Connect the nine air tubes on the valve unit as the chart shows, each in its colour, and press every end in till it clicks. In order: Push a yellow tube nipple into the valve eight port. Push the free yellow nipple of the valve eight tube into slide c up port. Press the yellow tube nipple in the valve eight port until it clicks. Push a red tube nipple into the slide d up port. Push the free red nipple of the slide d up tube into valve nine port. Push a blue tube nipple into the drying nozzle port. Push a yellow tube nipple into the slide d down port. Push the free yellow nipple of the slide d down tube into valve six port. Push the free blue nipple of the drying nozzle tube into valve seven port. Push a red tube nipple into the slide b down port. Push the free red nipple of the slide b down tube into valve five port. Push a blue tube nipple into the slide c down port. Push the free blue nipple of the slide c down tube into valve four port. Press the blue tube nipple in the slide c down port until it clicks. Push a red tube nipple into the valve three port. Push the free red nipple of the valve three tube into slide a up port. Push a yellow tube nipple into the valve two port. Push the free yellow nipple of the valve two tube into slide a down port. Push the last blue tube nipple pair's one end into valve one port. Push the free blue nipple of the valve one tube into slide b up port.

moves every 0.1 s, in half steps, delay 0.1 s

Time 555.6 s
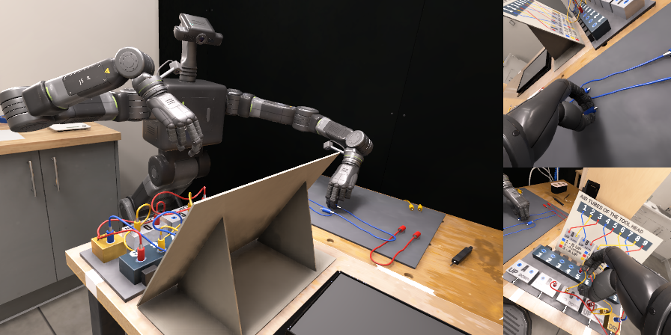C519 R466552432515597521582500442027t515526624i524568625m506568625r490540566l479539560e366538438 L579604482500600501559499581009t515467624i523443625m506442625r490458556l478458551e561549567

L486408502500492506500
L470402502502486512500
L460398500504480516500e504452520
L454402499504478518500e504452516
L454404501506478520500e500456516
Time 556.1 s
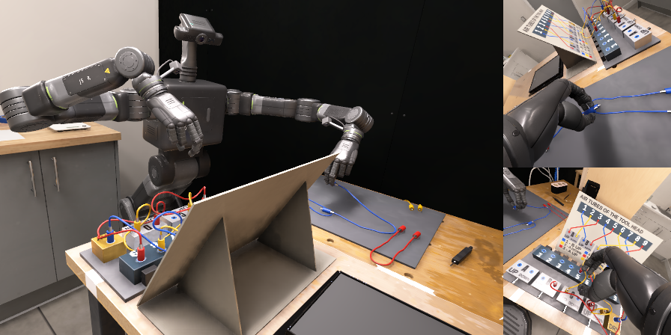C519 R466552432515597521582500442027t515526624i524568625m506568625r490540566l479539560e366538438 L572582482492600502550502587009t515467624i523443625m506442625r490458556l478458551e562540571

L452406501506478520500e500462512
L450404501504476520500t500490497i499504499r500499500e500460512
L450408501504476520500e498462514
L450404503504476520500e496456514
L448406503506476520500
